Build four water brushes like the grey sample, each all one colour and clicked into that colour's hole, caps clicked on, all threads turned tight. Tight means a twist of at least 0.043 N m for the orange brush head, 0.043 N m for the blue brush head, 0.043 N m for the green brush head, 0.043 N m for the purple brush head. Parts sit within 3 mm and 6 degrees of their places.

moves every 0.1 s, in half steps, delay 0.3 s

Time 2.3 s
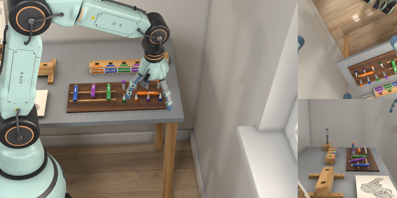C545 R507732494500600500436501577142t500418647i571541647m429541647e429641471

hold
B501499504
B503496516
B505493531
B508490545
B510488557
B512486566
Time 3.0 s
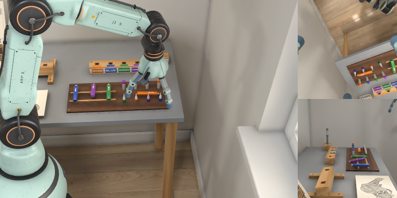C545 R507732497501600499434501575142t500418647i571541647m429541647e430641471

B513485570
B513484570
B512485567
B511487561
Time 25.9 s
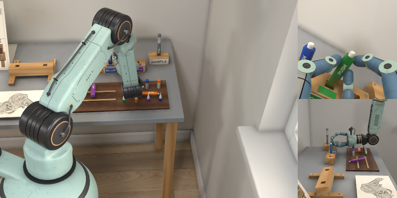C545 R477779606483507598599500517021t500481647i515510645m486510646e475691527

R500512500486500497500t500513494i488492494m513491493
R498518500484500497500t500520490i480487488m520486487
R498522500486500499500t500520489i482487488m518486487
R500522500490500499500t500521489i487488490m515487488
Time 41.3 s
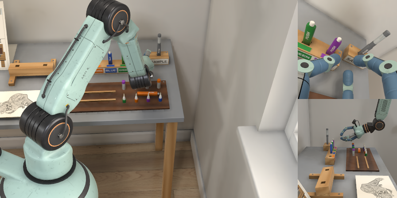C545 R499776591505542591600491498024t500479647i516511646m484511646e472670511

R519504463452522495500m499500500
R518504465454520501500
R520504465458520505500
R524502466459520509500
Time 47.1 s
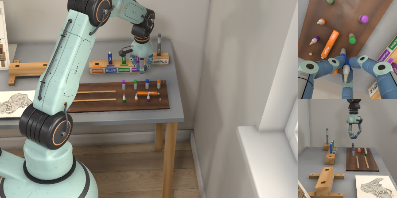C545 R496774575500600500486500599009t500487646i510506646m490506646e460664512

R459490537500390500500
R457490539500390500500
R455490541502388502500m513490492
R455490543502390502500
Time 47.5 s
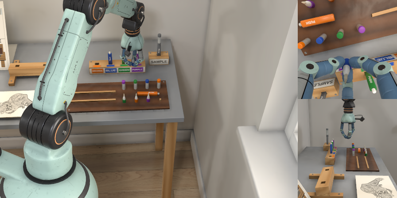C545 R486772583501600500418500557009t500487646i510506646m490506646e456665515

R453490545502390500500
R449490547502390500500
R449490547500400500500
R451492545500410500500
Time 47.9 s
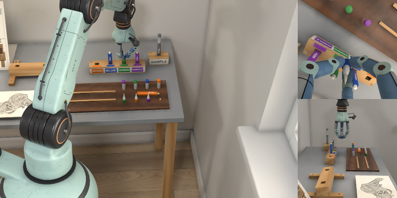C545 R477770593500600500403500477009t500487646i509506645m489506646e453667519

R457498541502428500500
R466504532502450500500
R481504517502474500500
Rt500511495i491492494m511491493
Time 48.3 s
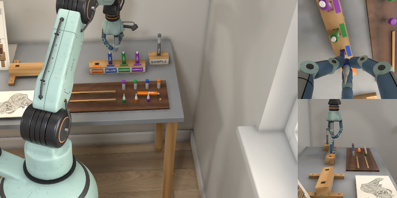C545 R466768602500600500442500418009t500487646i509506645m489506646e448671524

Rt500509496i493493496m509492495
hold
R500502500t500511494i491492494m511492493
R498512498t500515492i486490490m516489489
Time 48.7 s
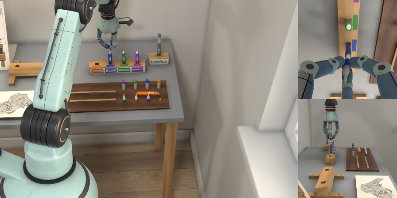C545 R462768606500600501457501410009t500486646i510506645m489506646e446673527

R498520496i485489490
R498522496t500515492
R498520498
R498514500
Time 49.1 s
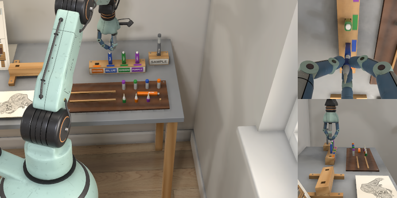C545 R462770605500600501457501410009t500486646i510505645m489506646e446673527

R498510500
R500508498
R500508498
R502508500498500500500t500516491i485489489m517488488
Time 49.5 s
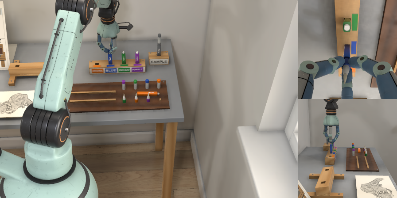C545 R461774605500600501457501410008t500486646i509505645m489506646e446674528

R502510500t500518489i483487487m519487486
R502512500t500520488i480486485m521485484
R502514498t500521487i479485484m522485483
R500518498t500521488
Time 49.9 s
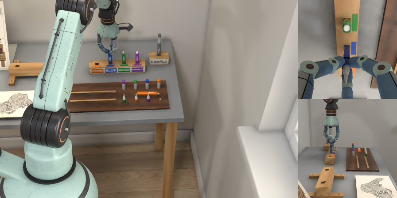C545 R462774605500600500457500410008t500487646i509505645m490506646e447675528

R500520500
R500520500
R500522498
R500522498t500520489i477487483m523486483
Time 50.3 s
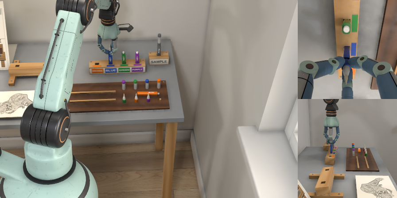C545 R462775605500600501457501410008t500487645i509505645m490506645e447675528

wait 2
R500510500
R500500500498508500500
R500500500498550500500
R500502500500594500500
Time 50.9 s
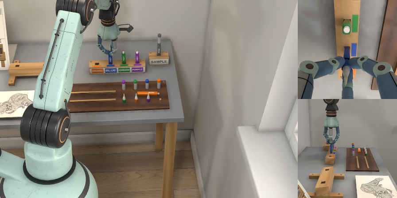C545 R462776605500600501457501410007t500487645i508506645m490506645e447675529

R500502498500612500500t500518490i480488485m521487485
R500502498498618500500t500520489i478486483m523486483
R502502500498618500500
R502502500500620500500m524486482
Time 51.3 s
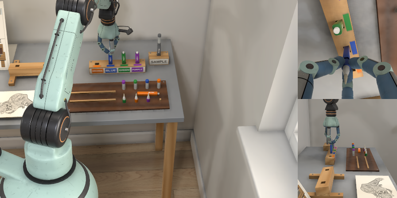C545 R462775605500600501428501431008t500487646i509506645m490506645e447675528

R500502500500618500500
R500502500498618502500
R500502500498618502500
R502502500500618500500
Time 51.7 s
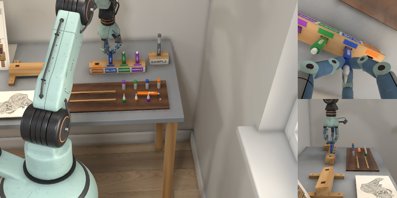C545 R462775605501600500401501513008t500487646i509506645m490506645e447675528

R500502500500618500500
R500502500498618500500
R500502500498618500500
R500502500500618500500
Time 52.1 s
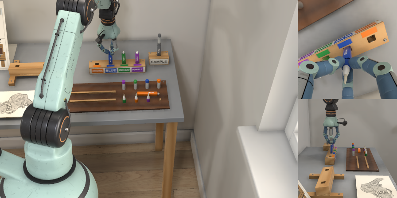C545 R462775605500600500447500585008t500487646i509506645m491506645e447675529

R500502500500618500500
R500502500500618500500
R500502500500618500500
R500502500500618500500
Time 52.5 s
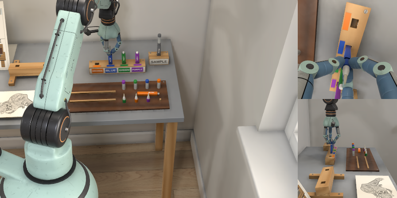C545 R462775605500600500533500594008t500487646i509506645m491506645e447675529

R500502500500618500500
R500502500500618500500
R500502500498618500500
R500502500498618500500
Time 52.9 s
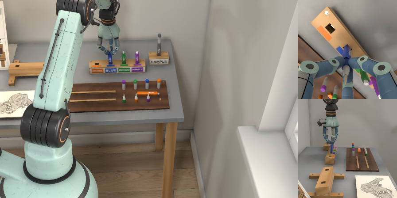C545 R462775605500600500594500533008t500487646i509506645m491506645e447675529

R500502500500618500500
R500502500500618498500
R500502500498618500500
R498502502500610500500
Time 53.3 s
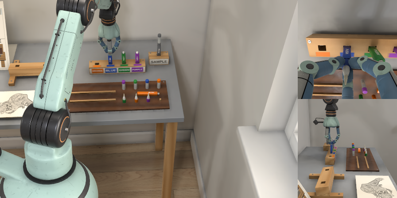C545 R462775605499600500585500448008t500487646i509506645m491506645e447676529

R500502502500570500500
R500502500500526500500
Ri477487483m523485482
hold
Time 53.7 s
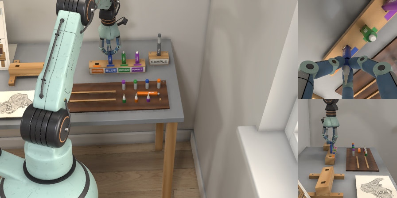C545 R462776605500600500516501401008t500487646i509506645m491506645e447675528

Rt500515492i482490488m518488488
Rt500505498i494496497m507496497
R500500500t500499500i501500500m500501500
Rt500497500i503501500m498502500
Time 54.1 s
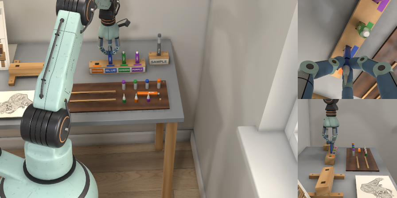C545 R462776605500600501504501400008t500487646i508506645m490506645e447675528

R500500500498490500500t500496499i503502499m497502499
R500500500500450500500
R500500500500406500500t500498500
R500498500500386500500i503501501m498501501
R500500502502382500500i504501502m497501501
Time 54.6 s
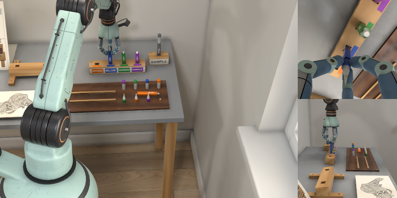C545 R462775605500600500506500400014t500483646i511507645m488508646e447675529

R500500502502382500500t500499501
R500500500500380500500i502501501
R500500500500382500500
R500500500502382500500i501501500
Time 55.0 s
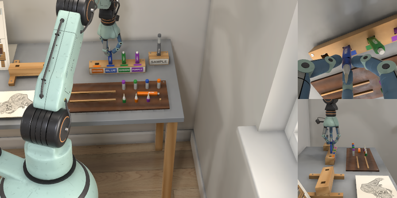C545 R462775605500600500575500434019t500481646i514508645m486509646e447675529

R500500500502382500500
R500500500500382500500
R500502500500380500500
R500502500500382500500
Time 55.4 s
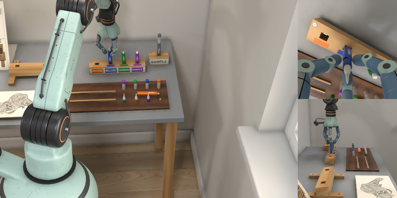C545 R462775605500600500598500517022t500480647i516509646m484509646e447675529

R500500500500382500500
R500500500500382500500
R500500500500382500500
R500500500500382500500
